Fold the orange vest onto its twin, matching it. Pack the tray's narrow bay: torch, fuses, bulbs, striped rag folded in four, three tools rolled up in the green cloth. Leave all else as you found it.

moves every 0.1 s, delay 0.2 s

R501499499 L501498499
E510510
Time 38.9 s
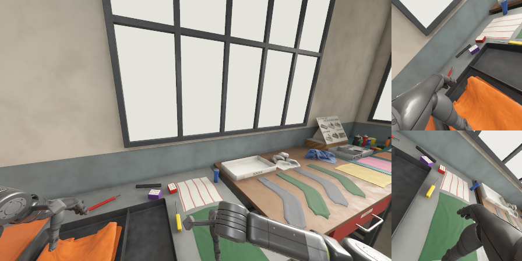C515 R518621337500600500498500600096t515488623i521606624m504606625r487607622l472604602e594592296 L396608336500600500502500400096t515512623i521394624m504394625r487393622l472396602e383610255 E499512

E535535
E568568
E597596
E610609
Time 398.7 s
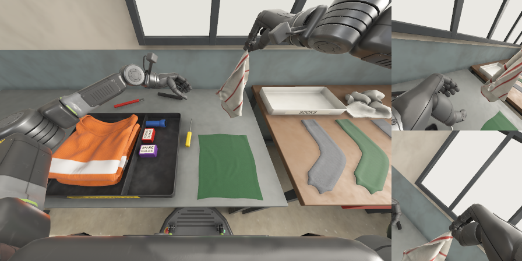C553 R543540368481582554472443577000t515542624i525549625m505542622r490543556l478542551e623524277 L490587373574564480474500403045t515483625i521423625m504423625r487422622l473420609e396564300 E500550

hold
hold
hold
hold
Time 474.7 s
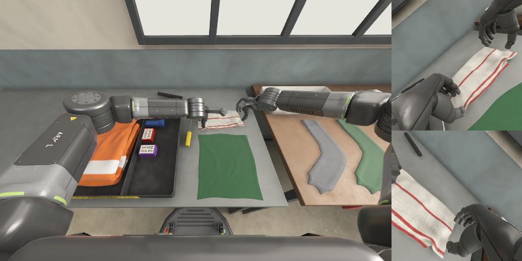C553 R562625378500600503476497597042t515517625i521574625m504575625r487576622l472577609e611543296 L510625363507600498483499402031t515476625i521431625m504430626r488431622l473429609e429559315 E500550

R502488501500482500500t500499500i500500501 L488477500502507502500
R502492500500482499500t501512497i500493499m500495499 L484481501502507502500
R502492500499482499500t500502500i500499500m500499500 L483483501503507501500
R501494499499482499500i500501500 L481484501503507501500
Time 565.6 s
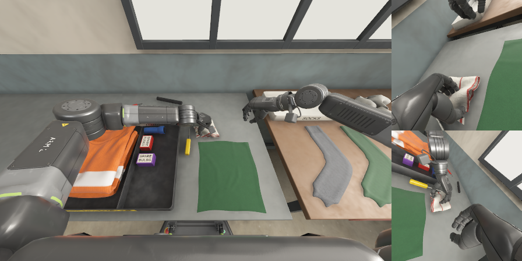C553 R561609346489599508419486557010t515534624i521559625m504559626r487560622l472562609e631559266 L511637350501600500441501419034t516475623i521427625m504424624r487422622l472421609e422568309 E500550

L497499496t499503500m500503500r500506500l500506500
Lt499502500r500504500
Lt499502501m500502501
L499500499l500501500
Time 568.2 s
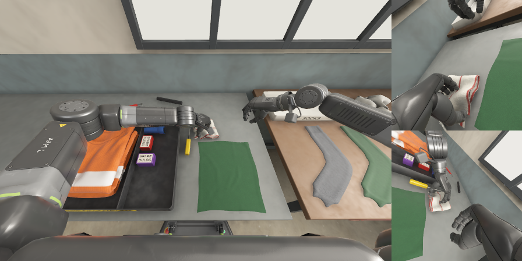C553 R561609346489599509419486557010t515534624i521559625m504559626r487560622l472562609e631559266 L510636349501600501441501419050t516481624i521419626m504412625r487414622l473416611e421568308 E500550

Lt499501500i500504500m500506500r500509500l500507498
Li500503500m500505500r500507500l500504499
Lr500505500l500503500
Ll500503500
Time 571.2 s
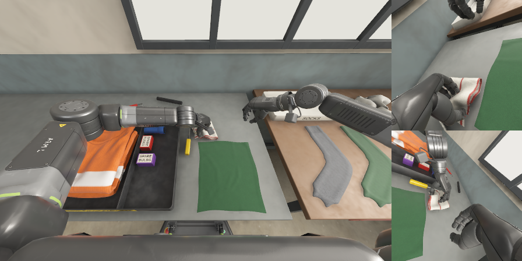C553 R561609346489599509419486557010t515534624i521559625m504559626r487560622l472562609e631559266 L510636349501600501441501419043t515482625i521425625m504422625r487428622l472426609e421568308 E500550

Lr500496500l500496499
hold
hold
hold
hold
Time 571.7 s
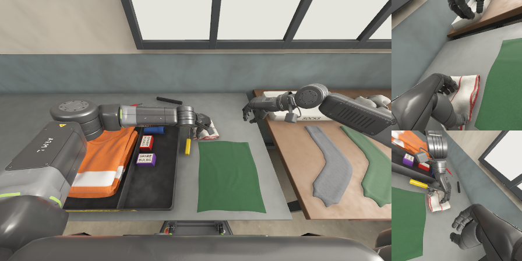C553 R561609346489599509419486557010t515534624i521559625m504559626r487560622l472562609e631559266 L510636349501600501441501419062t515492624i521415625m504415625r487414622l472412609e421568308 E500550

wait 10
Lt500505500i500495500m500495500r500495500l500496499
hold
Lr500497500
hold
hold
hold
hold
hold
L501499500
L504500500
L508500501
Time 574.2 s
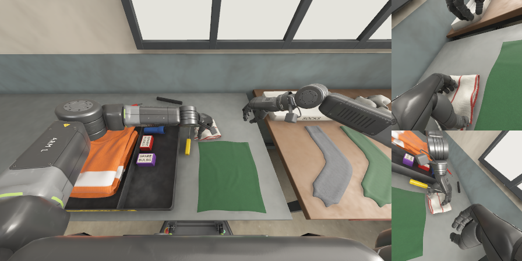C553 R561609346489599509419486557010t515534624i521559625m504559626r487560622l472562609e631559266 L513637350501600500441501419071t515497624i521410625m504410625r487410622l472408608e424569309 E500550

L511499502
L511499502
L510499503t501499500
L508499503
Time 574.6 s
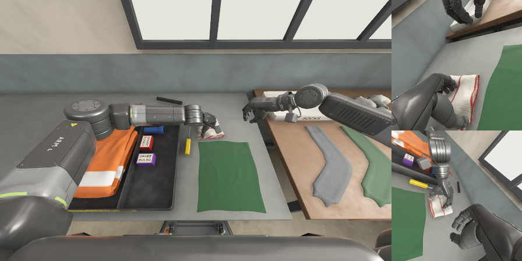C553 R561609346489599509419486557010t515534624i521559625m504559626r487560622l472562609e631559266 L518637351501600500441501419071t515497624i521410625m504410625r487410622l472408608e428569310 E500550

L506499502
hold
hold
hold
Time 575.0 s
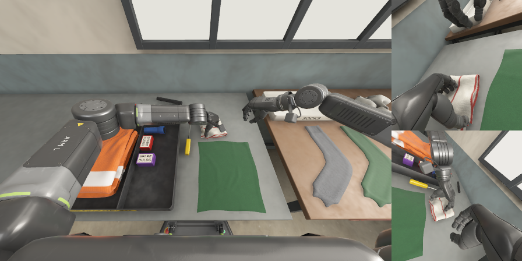C553 R560609346489599509419486557010t515534624i521559625m504559626r487560622l472562609e631559267 L521637352501600500441501419071t515496624i521410625m504410625r487410622l472408608e432570311 E500550

R499498499500499500500t500498500i500502500m500502500r500502500l500502500 L499493499501500499500
Rt500492500i500508500m500508500r500508500l500508500 L499486499
R498498500499498501500t500487500i500513500m500513500r500511500l500512500 L499477499502500499500e496487502
R496499501499496501500r500510500 L498472499502499499500e496483503
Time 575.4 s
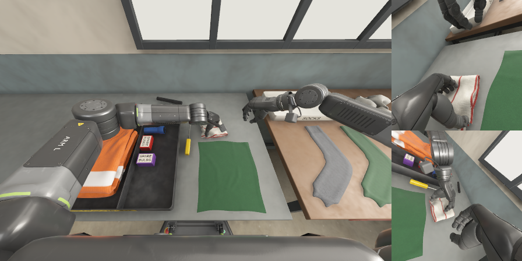C553 R560609346489599508419486557016t515532624i521562625m504562626r487563622l472565609e631559267 L522634352501600501441502419071t515496624i521410625m504410625r487410622l472408608e432569311 E500550

R492499502500492500500 L492466500502497499500e490481501
R489500504500489500500 L485463501503495498500e484482499
R485500504500488499500 L475466503503493498500e476484496
R484502504499488499500 L466474504502492498500e471488494
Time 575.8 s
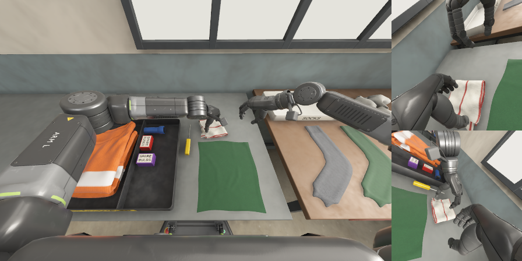C553 R559609347488599507415486550036t515521624i521572625m504573626r487573622l472574609e629559268 L520624352502600504443505418071t515496624i521410625m504410625r487410622l472408608e429564311 E500550

R484502504499488498500 L460479505502492499500e467490491
R484503504500489498500 L458482505502492499500e467491489
R484502504500490498500 L458484506502493499500e467492487
R484503503500490498500 L457487506502492499500e468493486
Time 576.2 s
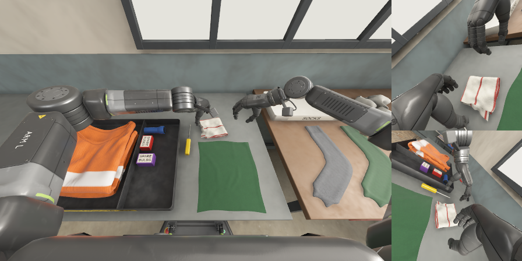C553 R553610348489599503407488536037t515521624i521573625m504573626r487573622l472574609e625561276 L507614354504600508453509412071t515496624i521410625m504410625r487410622l472408608e418558309 E500550

R484503504500490498500 L456489507502492499500
R484503504500490498500 L456490507501492499500
R484503504500490499500 L456491508501492500500
R483504504500490499500 L457492507502491500500
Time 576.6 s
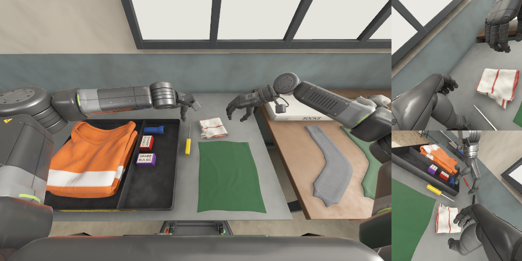C553 R547612350491600502403491522037t515521624i521573625m504573626r487573622l472574609e620562283 L490609358505599511463512408071t515496624i521410625m504410625r487410622l472408608e405555303 E500550

R483505503500490498500 L457493508502490500500e475496482
R482505503500490498500 L456494509502490499500e479496483
R481504504500491498500 L457495510502490499500e480497483
R481505504500491498500 L456496510502490500500e480499482
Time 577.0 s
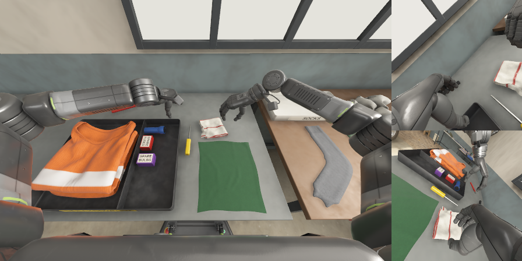C553 R540614352493600500400493507037t515521624i521573625m504573626r487573622l472574609e612564291 L471606362504599514476515404071t515496624i521410625m504410625r487410622l472408608e393554294 E500550

R481506504500491498500 L457496511502489500500e485499485
R481507504500491498500 L458496511502489500500
R481508503500491498500 L459497512502489500500
R481508503501491498500 L458497513502489500500
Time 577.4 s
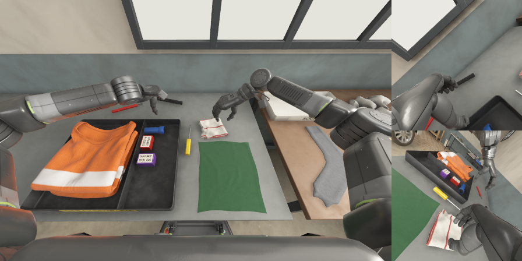C553 R533616354495600499400495496037t515521624i521573625m504573626r487573622l472574609e606565296 L456605366502598517489517402071t515496624i521410625m504410625r487410622l472408608e387554289 E500550

R481508503501492498500 L458497513502488500500
R481507504501492498500 L459497513502488500500
R484507503500493499500 L465498512501490500500e495497494
R486506502500495499500 L471498510501492501500
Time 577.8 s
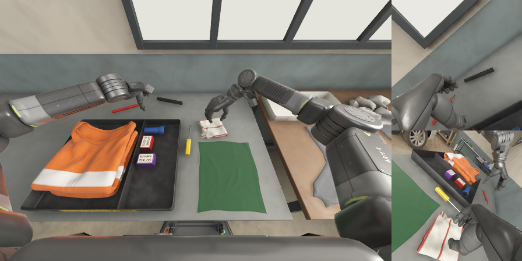C553 R526620356498600500401498484037t515521624i521573625m504573626r487573622l472574609e597567301 L439604371500598520505520402071t515496624i521410625m504410625r487410622l472408608e383554284 E500550

R490504501500497499500 L478498508501493501500
R493502500501497499500 L485498505501495500500
R497500500 L492498502
hold
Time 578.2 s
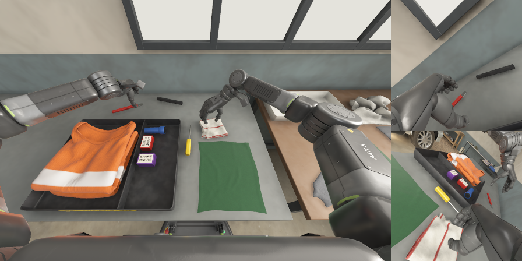C553 R520623357500600499403500476037t515521624i521573625m504573626r487573622l472574609e589568305 L427604376497598521516521404071t515496624i521410625m504410625r487410622l472408608e381554281 E500550

R501499500
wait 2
L501499499
hold
R502499498 L502499499
hold
R502499499
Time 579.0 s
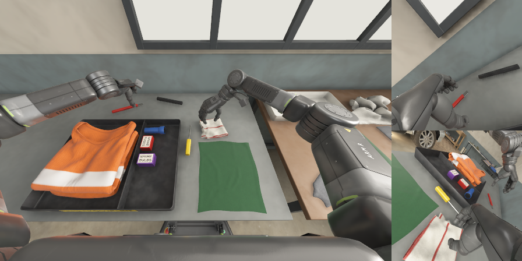C553 R520623357500600500403500476037t515521624i521573625m504573626r487573622l472574609e589569305 L426604376497598521516521404071t515496624i521410625m504410625r487410622l472408608e381554281 E500550

hold
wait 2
R499500499t500498500i500502500m500502500r500502500l500503500
R497502499500501500500
R494505499
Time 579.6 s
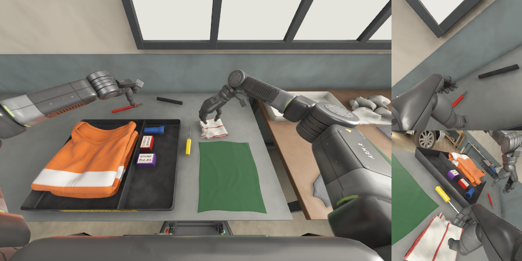C553 R520623357500600500403500476037t515521624i521573625m504573626r487573622l472574609e589569305 L426604376497598521516521404071t515496624i521410625m504410625r487410622l472408608e381554281 E500550

R493507498500501500500
R492508498500501500500e495501502
R493508498
R495509499
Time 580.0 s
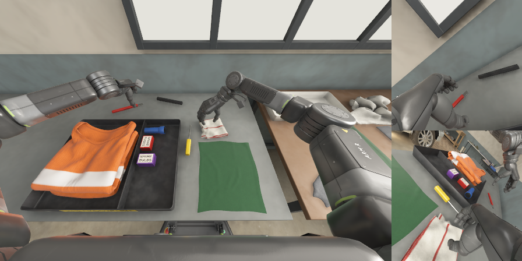C553 R518626357500600500403500477040t514519624i521574625m504575626r487575622l472577609e587570306 L426604376497598521516521404071t515496624i521410625m504410625r487410622l472408608e381554281 E500550

R496509499
R497510499
R498510498
R499509498
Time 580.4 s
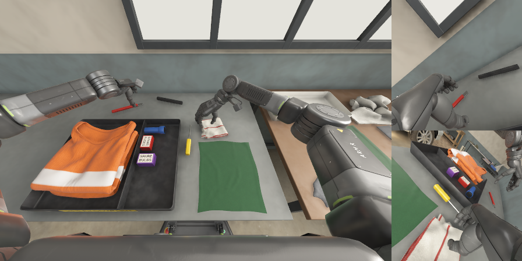C553 R515629357500600500403500478040t514519624i521574625m504575626r487575622l472577609e585571306 L426604376497598521516521404071t515496624i521410625m504410625r487410622l472408608e381554281 E500550

R500506499
R501503499
hold
R501499499
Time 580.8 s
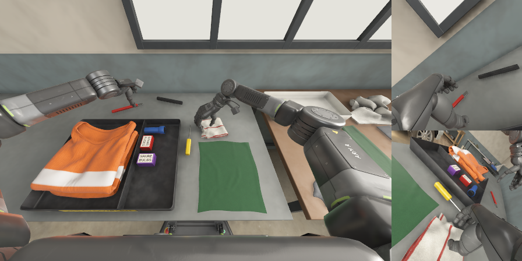C553 R515633357500600500403500478040t514519624i521574625m504575626r487575622l472577609e584573306 L426604376497598521516521404071t515496624i521410625m504410625r487410622l472408608e381554281 E500550

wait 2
R501501499
R501504499
R501506499
R501505499501501499500
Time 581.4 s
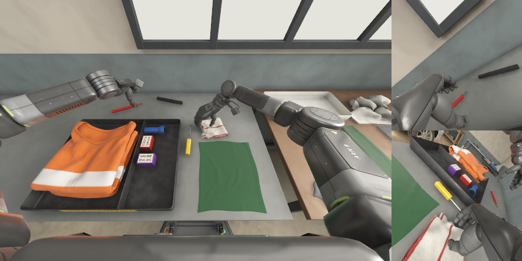C553 R515633356500600500403500478040t514519624i521574625m504575626r487575622l472577609e585573306 L426604376497598521516521404071t515496624i521410625m504410625r487410622l472408608e381554281 E500550

R501503499
hold
hold
hold
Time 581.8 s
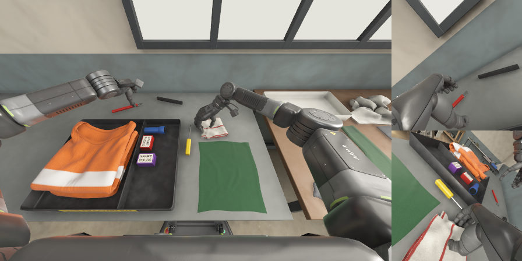C553 R515636356501600500402501478040t514519624i521574625m504575626r487575622l472577609e584574305 L426604376497598521516521404071t515496624i521410625m504410625r487410622l472408608e381554281 E500550

R501500499
R501502499
R501504499
R501504499
R501504499
R501505499
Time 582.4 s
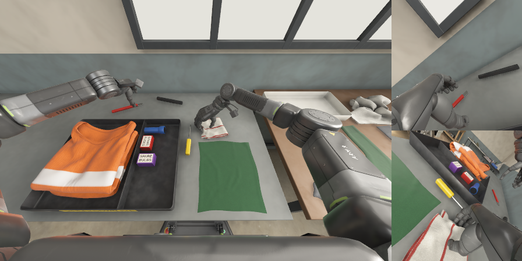C553 R515636356501600500402501478040t515519624i521574625m504575626r487575622l472577609e584574305 L426604376497598521516521404071t515496624i521410625m504410625r487410622l472408608e381554281 E500550

Rt501500500 L502499500
R502504499
hold
hold
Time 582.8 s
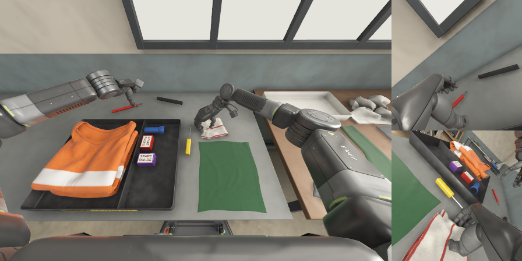C553 R515637357502600501402502479041t515519624i521574625m504575626r487575622l472577609e584575306 L426604376497598521516521404071t515496624i521410625m504410625r487410622l472408608e381554282 E500550

Rm501499499
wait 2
Rt500500501
R501504499500500500500
Rm499501501
R501504498
R501504498499499500500
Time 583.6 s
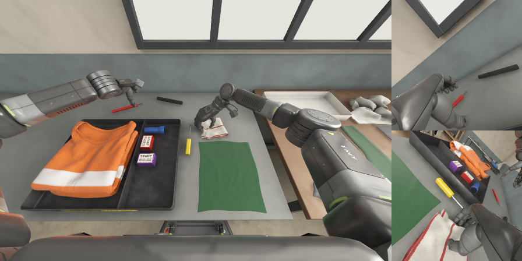C553 R515637357502600501402502479039t515520624i521575625m505574625r487575622l472577609e584574306 L427604376497598521516521404071t515496624i521410625m504410625r487410622l472408608e381554282 E500550

Rt499500500
hold
hold
R502504498500500500500m501500500
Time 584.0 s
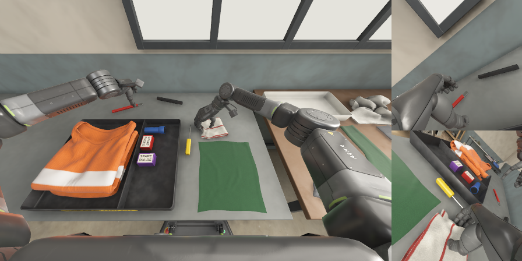C553 R515637357503600501403503478040t516519625i521575625m504575626r487575622l472577609e583574306 L427604376497598521516521404071t515496624i521410625m504410625r487410622l472408608e381554282 E500550

hold
R501504499500500499500t499500500
hold
hold
hold
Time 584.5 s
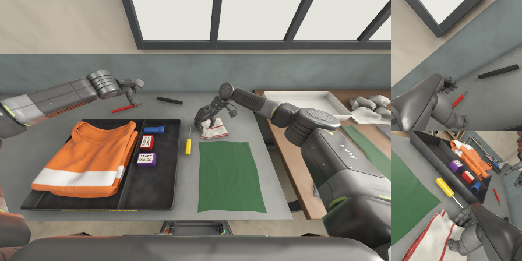C553 R515637357504600501403504478040t515519625i521575625m504574625r487575622l472577609e583574306 L427604376497598521516521404071t515496624i521410625m504410625r487410622l472408608e381554282 E500550

Rt499505500i500495500m500495500r500495500l501495500
hold
Rt500506500m499495500r500495500
R502504498t500506500i500495500m499495500r500495500l500496500
Rt500506499i500495500m500496500l500496500
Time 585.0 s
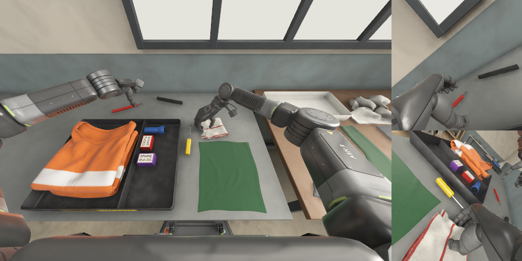C553 R515637357504600501403504478035t515521625i521572625m505570625r487571622l473573609e583574306 L427604376497598521516521404071t515496624i521410625m504410625r487410622l472408608e381554282 E500550

Rt500503499i500499500m500499500r500496500l500495500
Rt502521495i500492498m500496499r500495500l500494500
Rt504535488i499484495m500491497
R501504498t505539482i499480493m501489496
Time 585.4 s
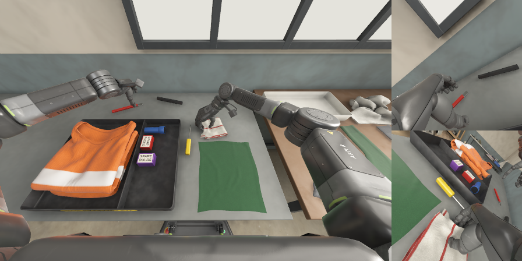C553 R515637357504600501403505478028t515524624i521567625m504566625r487566622l473568609e583574306 L427604376497598521516521404071t515496624i521410625m504410625r487410622l472408608e381554282 E500550

Rt503522489i499487495r500497500l500497500
R501503499t501512495i500491498m500495499r500496500l500497500
R501504499t500505499i500494499m500497500l500497500
Rt500501501i500496500m500498500r500497500l500497500
